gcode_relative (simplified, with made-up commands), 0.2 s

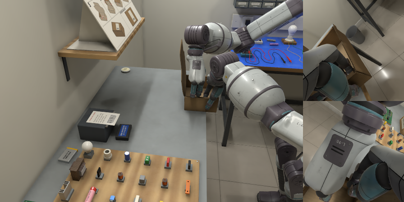R 591 69 888, 0 -21 -98, 1 98 -21, 0, tips 20 48 154, 30 60 154, 6 61 151. L 536 80 837, 24 17 -96, 0 99 17, 5, tips 22 -48 151, 30 -74 154, 6 -73 154. Base. Camera 625 1035 1467, 14 -82 -55, -99 -17 -1

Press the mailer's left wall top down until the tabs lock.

T1 G91 G1 X0.0 Y-0.2 Z-9.0
T2 G91 G1 X0.0 Y0.0 Z0.0 A0.0 B0.0 C0.0 S0.0
T2 M100 (thumb) -0.2 -2.3 -1.0
T2 M100 (index) -0.6 1.3 -0.7
